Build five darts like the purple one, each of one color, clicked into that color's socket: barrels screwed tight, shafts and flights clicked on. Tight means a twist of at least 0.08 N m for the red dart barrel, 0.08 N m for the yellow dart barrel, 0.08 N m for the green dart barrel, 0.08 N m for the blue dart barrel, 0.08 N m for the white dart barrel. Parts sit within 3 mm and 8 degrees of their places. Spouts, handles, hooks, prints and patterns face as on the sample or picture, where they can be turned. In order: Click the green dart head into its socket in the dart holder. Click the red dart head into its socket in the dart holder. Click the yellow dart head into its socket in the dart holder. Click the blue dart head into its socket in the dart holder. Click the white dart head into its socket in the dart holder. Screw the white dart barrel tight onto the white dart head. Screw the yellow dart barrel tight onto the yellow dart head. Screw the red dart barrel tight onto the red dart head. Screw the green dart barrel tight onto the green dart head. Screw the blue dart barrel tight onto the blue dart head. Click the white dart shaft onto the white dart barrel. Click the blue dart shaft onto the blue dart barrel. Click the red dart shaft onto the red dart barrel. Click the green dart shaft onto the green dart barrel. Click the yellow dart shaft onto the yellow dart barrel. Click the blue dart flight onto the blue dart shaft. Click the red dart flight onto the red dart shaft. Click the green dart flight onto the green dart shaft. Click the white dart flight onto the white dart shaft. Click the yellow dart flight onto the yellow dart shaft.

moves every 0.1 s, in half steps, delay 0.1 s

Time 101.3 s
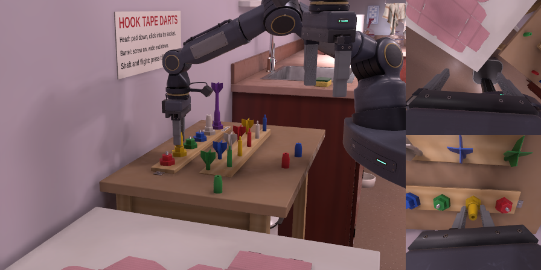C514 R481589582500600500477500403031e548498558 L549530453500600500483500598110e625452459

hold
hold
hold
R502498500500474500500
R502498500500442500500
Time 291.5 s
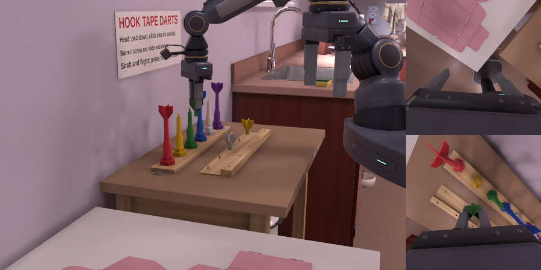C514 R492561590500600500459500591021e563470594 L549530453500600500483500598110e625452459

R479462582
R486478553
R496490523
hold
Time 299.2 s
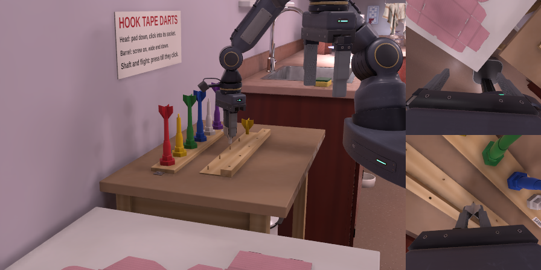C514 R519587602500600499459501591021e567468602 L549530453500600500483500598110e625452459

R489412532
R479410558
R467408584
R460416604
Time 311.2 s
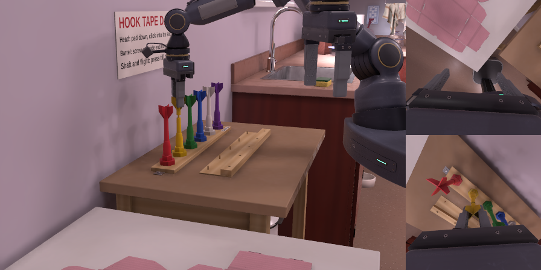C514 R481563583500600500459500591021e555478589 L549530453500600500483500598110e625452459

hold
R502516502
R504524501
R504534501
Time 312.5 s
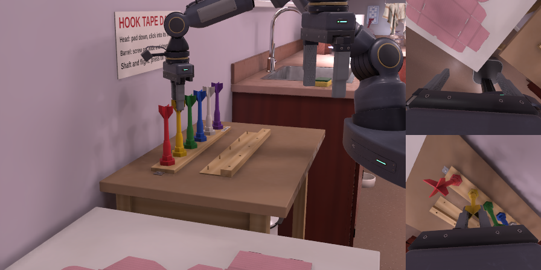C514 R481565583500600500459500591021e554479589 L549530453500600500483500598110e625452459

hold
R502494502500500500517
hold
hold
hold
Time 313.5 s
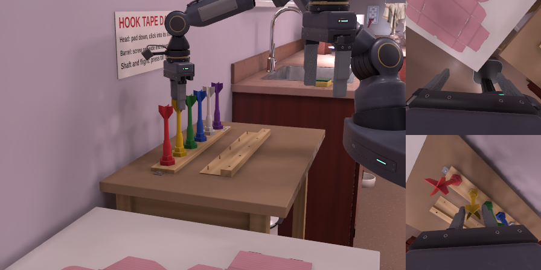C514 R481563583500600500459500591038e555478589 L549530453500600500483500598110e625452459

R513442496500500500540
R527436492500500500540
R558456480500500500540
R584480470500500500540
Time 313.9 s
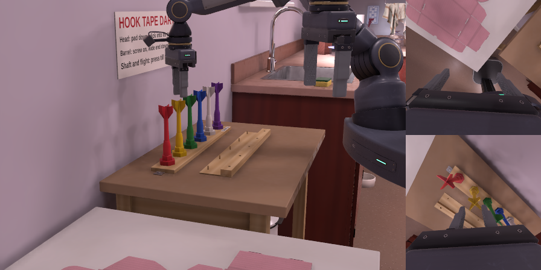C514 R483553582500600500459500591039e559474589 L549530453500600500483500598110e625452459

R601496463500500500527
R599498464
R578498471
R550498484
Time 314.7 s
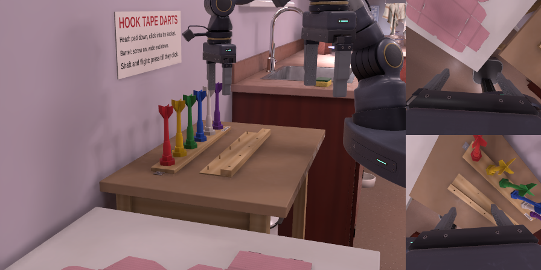C514 R509551572500600500459500591080e577459591 L549530453500600500483500598110e625452459

hold
hold
hold
hold
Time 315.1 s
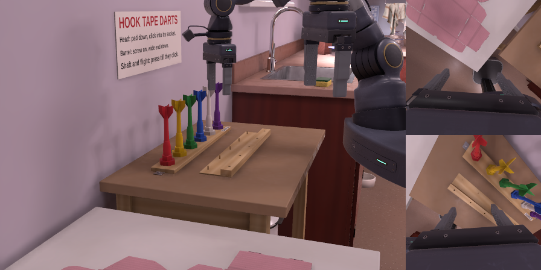C514 R509551572500600500459500591080e577459591 L549530453500600500483500598110e625452459

hold
hold
hold
hold
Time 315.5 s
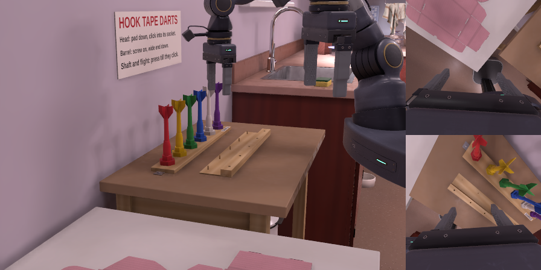C514 R509551572500600500459500591080e577459591 L549530453500600500483500598110e625452459

done
